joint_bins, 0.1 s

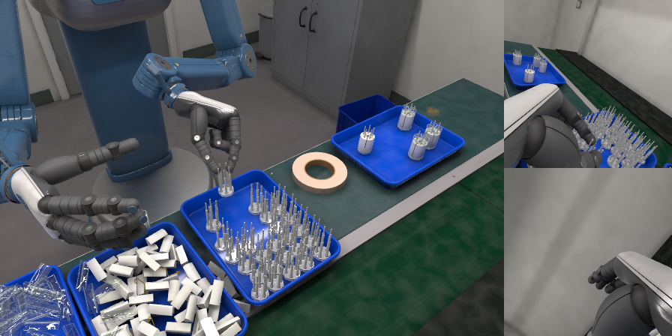R joints 9 14 9 103 86 -41 29, 784 -243 314, 34 93 12, 94 -35 7, 136, tips 21 -15 175, 30 148 177, 6 149 178, -18 150 173, -40 147 146. L joints 17 9 -55 114 -41 -96 131, 675 -15 141, 76 -30 -58, -37 -93 -1, 3, tips 22 -47 176, 23 -78 178, 9 -64 89, -14 -60 80, -31 -59 73. Torso joints 406. Camera 1256 -336 725, -62 42 -67, 56 83 0

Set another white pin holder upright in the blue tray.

128 128 128 128 128 128 128 255 128 128 128 128 128 128 128 128 128 128 128 128 128 128 128 126 129 127 123 127 132 133 0 128 128 128 128 128 128 128 128 128 128 128 128 128 128 128 128
